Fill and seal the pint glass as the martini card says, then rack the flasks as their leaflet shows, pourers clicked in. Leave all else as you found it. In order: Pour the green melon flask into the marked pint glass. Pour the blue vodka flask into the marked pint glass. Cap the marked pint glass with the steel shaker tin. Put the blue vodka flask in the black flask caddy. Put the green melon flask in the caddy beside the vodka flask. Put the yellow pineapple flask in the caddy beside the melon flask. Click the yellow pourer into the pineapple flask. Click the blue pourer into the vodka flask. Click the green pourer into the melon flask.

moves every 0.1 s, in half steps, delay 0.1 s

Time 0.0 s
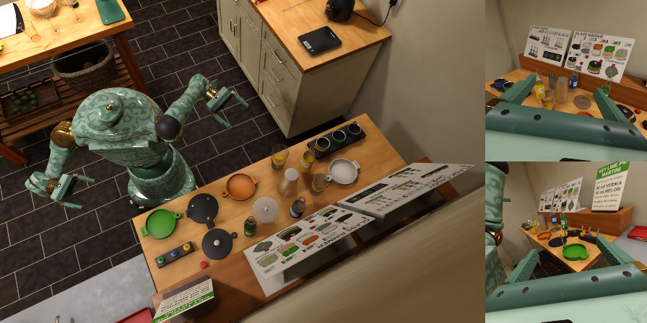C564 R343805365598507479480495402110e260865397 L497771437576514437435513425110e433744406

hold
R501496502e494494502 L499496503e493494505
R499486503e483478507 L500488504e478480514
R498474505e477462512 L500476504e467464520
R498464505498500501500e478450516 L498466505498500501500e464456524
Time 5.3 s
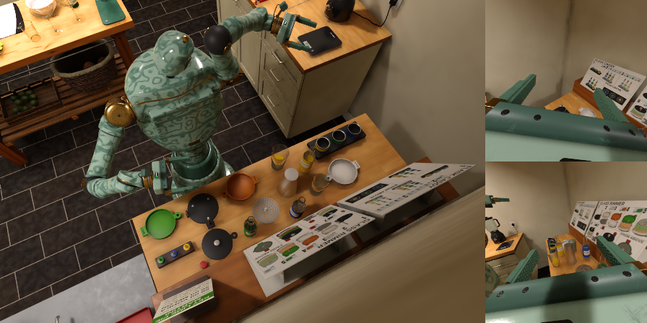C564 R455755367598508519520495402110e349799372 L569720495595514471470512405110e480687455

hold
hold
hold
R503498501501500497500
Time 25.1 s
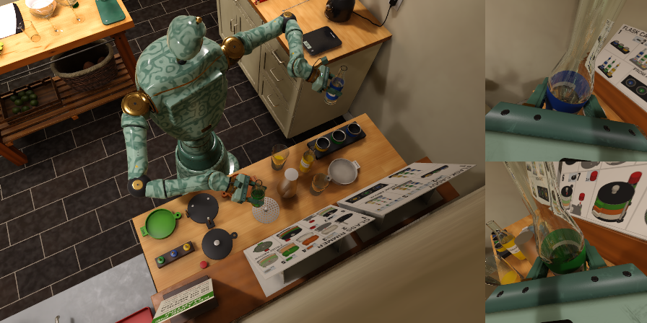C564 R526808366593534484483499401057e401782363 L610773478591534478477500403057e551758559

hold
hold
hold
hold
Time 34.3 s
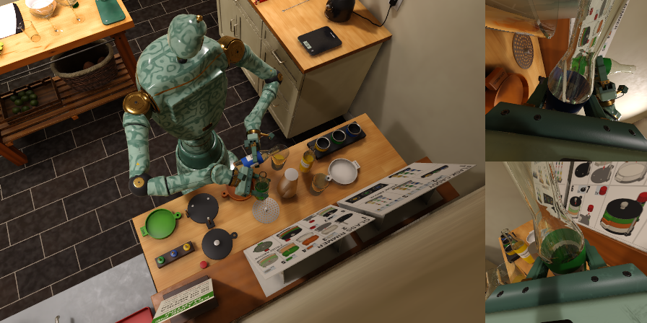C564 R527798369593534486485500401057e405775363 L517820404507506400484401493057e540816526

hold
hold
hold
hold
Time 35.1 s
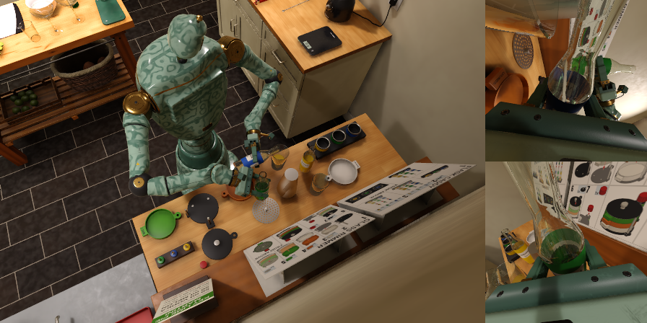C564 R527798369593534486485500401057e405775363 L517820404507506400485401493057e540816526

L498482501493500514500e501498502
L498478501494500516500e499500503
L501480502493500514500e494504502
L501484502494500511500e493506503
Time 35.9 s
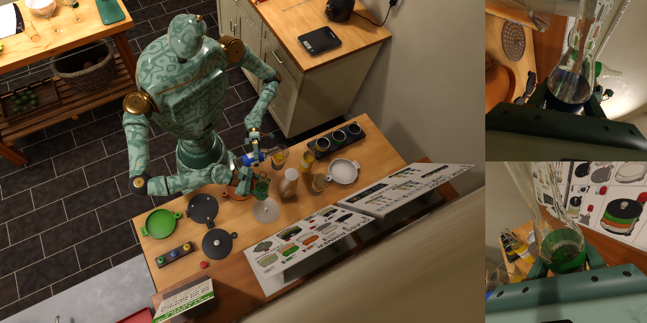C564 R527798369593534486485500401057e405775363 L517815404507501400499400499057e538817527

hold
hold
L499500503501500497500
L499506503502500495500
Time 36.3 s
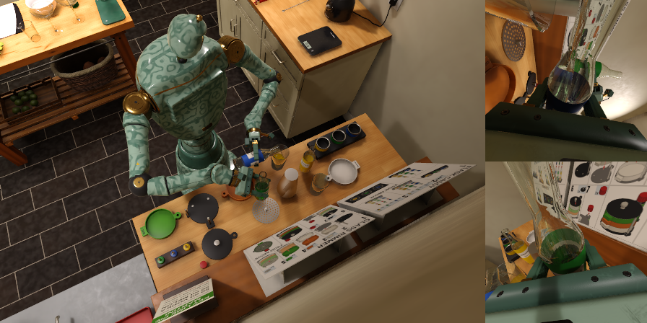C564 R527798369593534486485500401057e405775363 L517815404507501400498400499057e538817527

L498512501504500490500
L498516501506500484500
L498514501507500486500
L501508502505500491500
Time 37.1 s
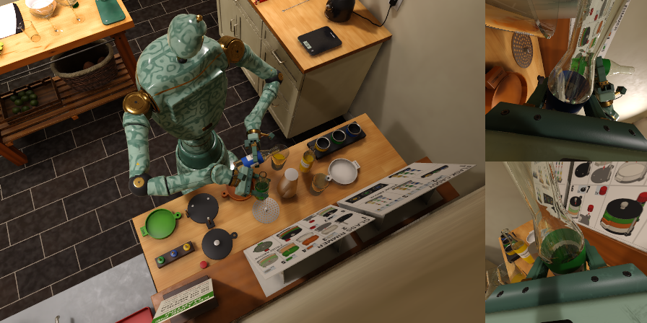C564 R527798369593534486485500401057e405775363 L517819404507506400486401493057e540815526

hold
hold
L498498501
hold
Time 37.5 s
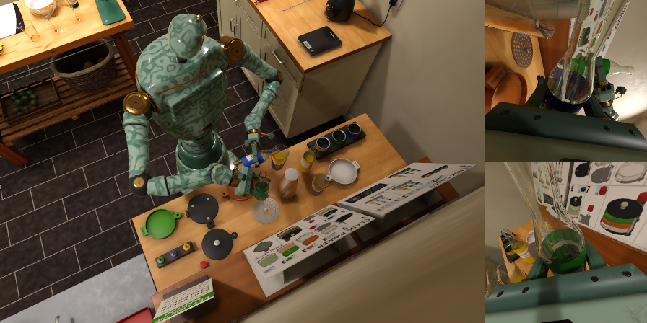C564 R527798369593534486485500401057e405775363 L517819404507506400487401493057e540815526

hold
hold
hold
hold
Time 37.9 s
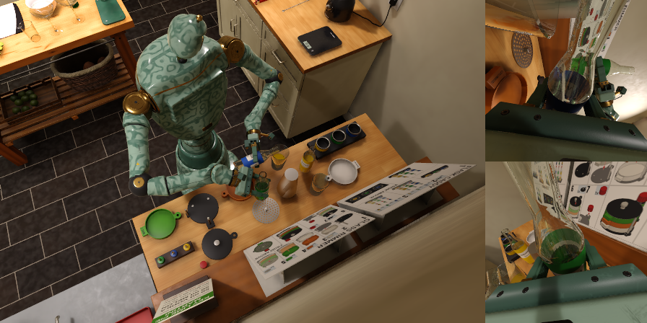C564 R527798369593534486485500401057e405775363 L517819404507506400487401493057e540815526

hold
hold
hold
hold
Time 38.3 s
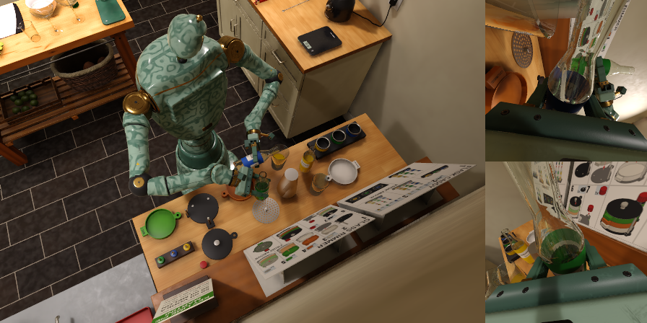C564 R527798369593534486485500401057e405775363 L517819404507506400487401493057e540815526

hold
hold
hold
hold
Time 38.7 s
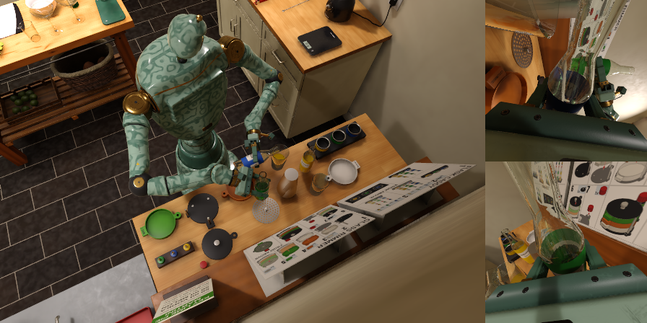C564 R527798369593534486485500401057e405775363 L517819404507506400487401493057e540815526

hold
hold
hold
hold
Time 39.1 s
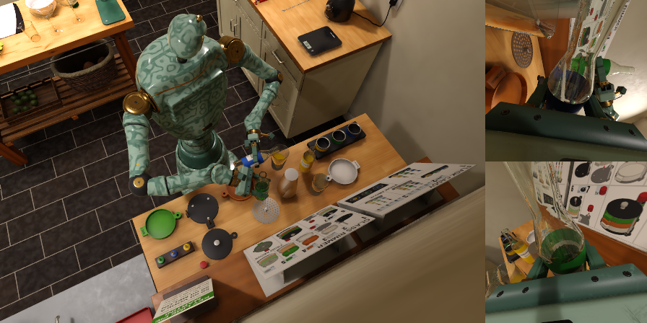C564 R527798369593534486485500401057e405775363 L517819404507506400487401493057e540815526

hold
hold
hold
hold
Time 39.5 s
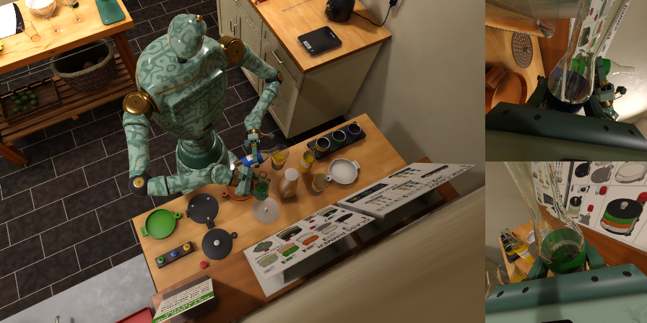C564 R527798369593534486485500401057e405775363 L517819404507506400487401493057e540815526

L499502503501500493500
L502506504505500487500
R500502506496502502500 L504514505509500479500
R502508510489502505500 L504520505513500473500
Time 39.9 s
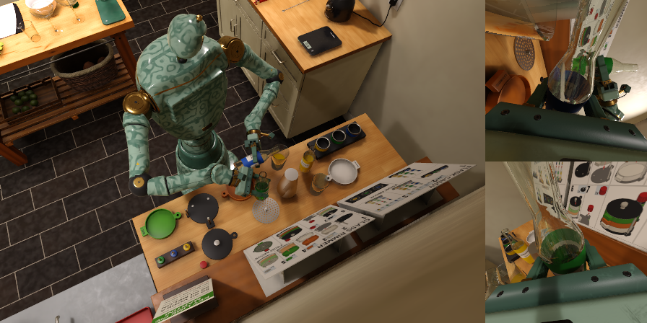C564 R527798369593534485485499401057e405775363 L517820404508508401479403491057e541814526

R506518519479504507500 L508524508515500470500
R508526525472508510500 L508522514517496469500
R510530528468510511500 L512518530520488474500
R508528529466508512500 L513512542521482478500
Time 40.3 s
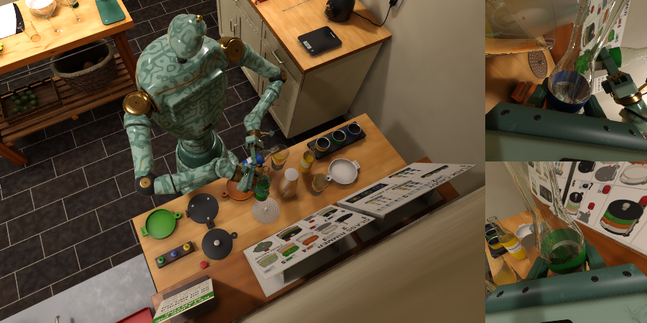C564 R529803372590536475481481404057e410778364 L519826406513518402458412478057e545811524

R508530529465508510500 L515508550525478481500
R508530529465510510500 L515506552524476484500e497504508
R508530529466510512500 L515506552524476484500e490510506
R510530528466508512500 L515506552524476484500e483518505
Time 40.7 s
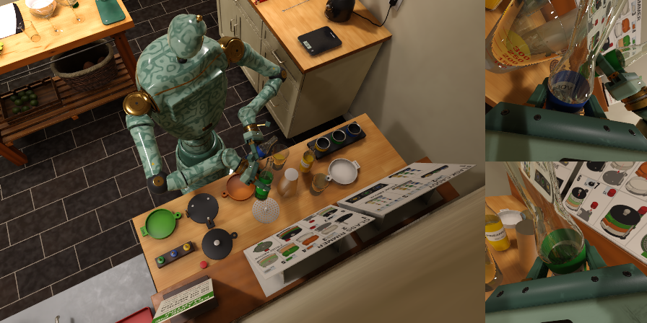C564 R531810378585534459477455414057e419784368 L523829417532532411451425456057e545810527

R508528529463508511500 L513506553524476484500e476522506
R508528529466510512500 L514506555521474483500e473526507
R509528531466510512500 L522502558521474483500
R509530531464508513500 L531502563523474482500
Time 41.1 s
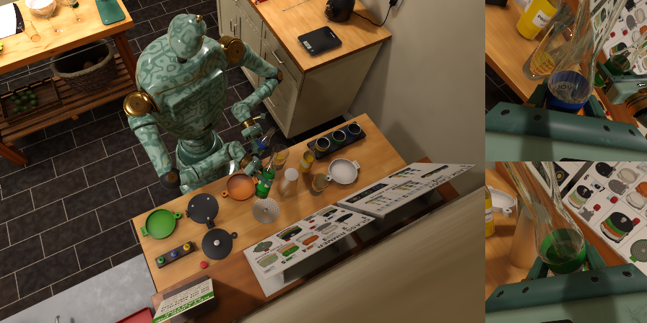C564 R534816383579530446476435428057e429790375 L526830427550540423452439437057e540815528

R508526529465508510500 L546500569524474484500
R507524527466508512500 L560498577522476484500
R505512522466506512500 L574494579519478483500
R501498513467504514500 L583492580517480484500
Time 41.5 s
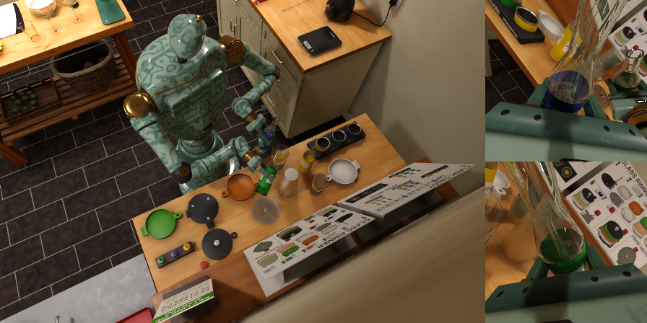C564 R536823390572519434479414453057e438796385 L538831444569545443458460418057e538816535

R497486503468502516500 L587490578516482487500e530442557
R496476495469500515500 L588490576515482489500e533432553
R497478493477500512500 L589488573513482490500
R498484494483500507500 L590488575512484488500
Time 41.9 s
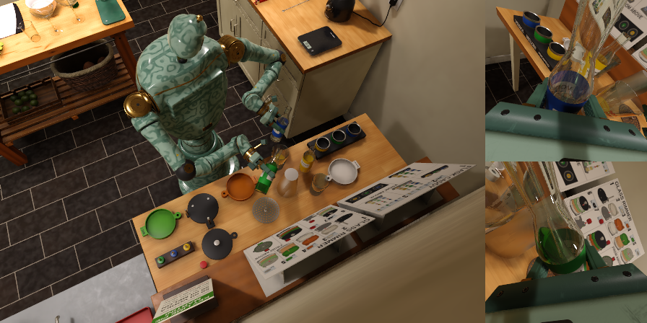C564 R536820390570510429488404475057e442796387 L557830461580544458466474409057e544804547

R497490499 L590490575512484488500
R498494501498500501500 L587488574515484489500
L587488572515486489500
L587488572513486490500
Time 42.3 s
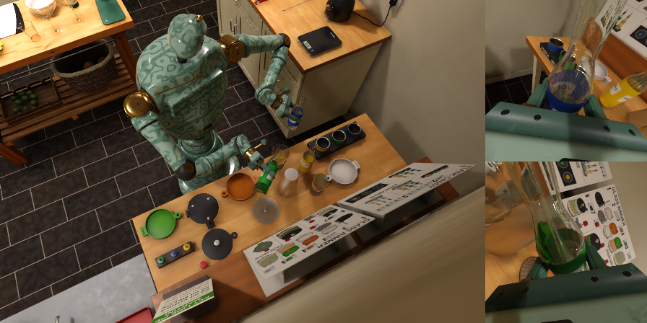C564 R536819389569508429490403479057e442795387 L577828477587540472475487404057e548787558

L585488573513484490500
R498498501498500501500 L579488569513486490500
L558490551510490492500
R498496501 L535492533507494495500
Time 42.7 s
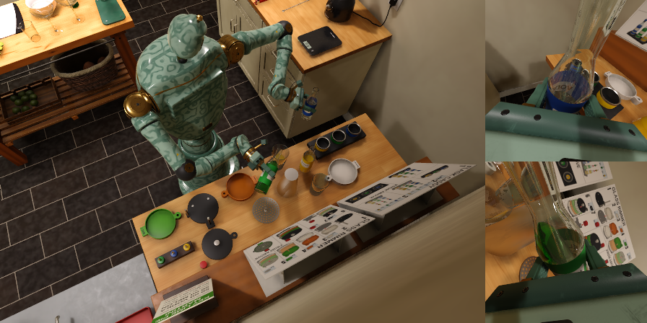C564 R536819389569508428491403480057e442795387 L595826491592536485485498401057e549773563

L516494517503496497500
hold
L498496501
hold
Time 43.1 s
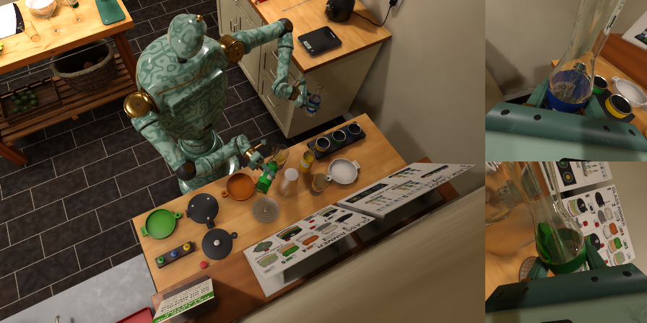C564 R536819389569508428491403480057e442795387 L599826494593535488487500401057e549770564

hold
hold
L497496499502500499500
hold
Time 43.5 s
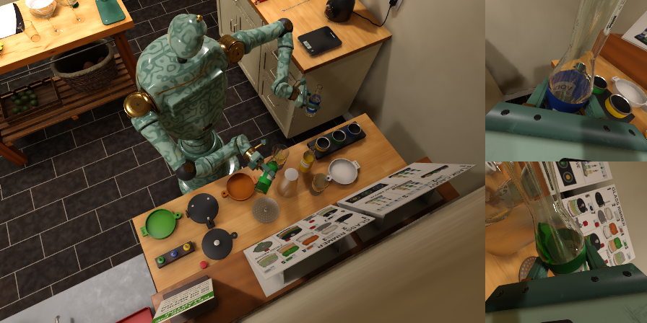C564 R536818389569508428491403480057e442795387 L599826494593535488487500401057e549770564

L498498501
hold
hold
hold
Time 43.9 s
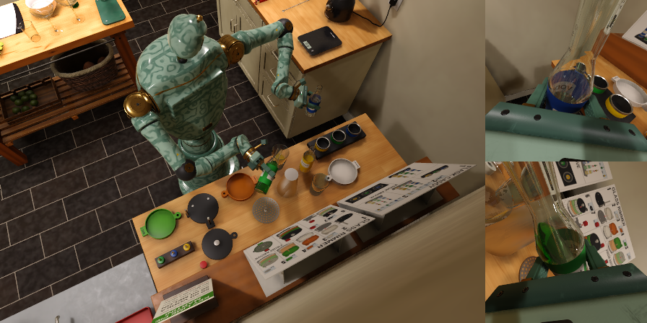C564 R536819389569508428491403480057e442795387 L599826494593534488487500401057e549770564

R498492501496500502500
R498488501491500504500
R498482501487500505500
R497480499485500506500
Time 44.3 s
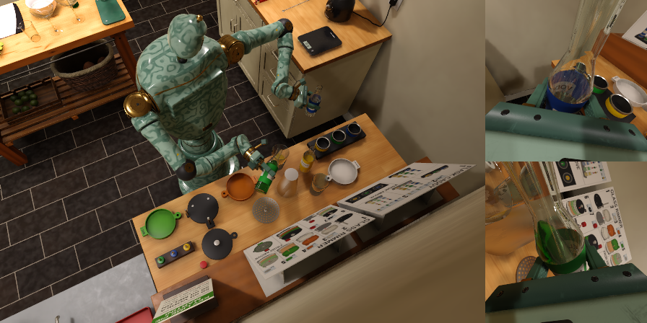C564 R536818389569507428492402483057e442794387 L599826494593534488487500401057e549770564

R497478499483500507500
R497478499485500506500
R498480501488500507500
R498486501492500506500
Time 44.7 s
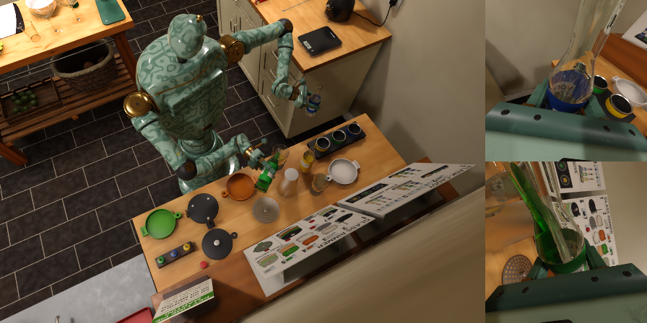C564 R535813389569502428497400495057e443792386 L599826494593534488487500401057e549770564

R498492501494500502500
hold
hold
hold
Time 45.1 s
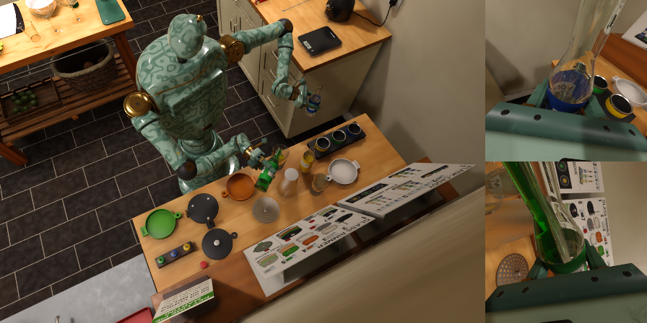C564 R535812389569501428499400498057e443791386 L599826494593534488487500401057e549770564

hold
hold
hold
hold
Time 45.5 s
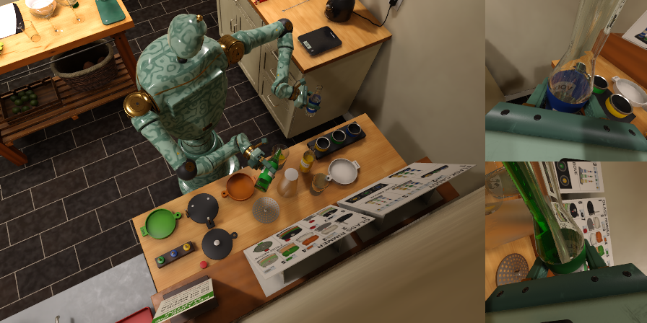C564 R535812389569501428499400498057e443791386 L599826494593534488487500401057e549770564

R498502501504500498500
R498506501507500495500
R498514501512500493500
R498518501518500490500
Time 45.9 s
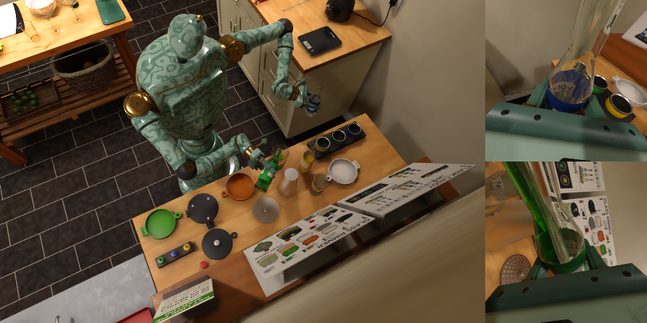C564 R535814389569502428497400494057e443792386 L599826494593534488487500401057e549770564

R498516501514500492500
R498510501509500496500
hold
hold
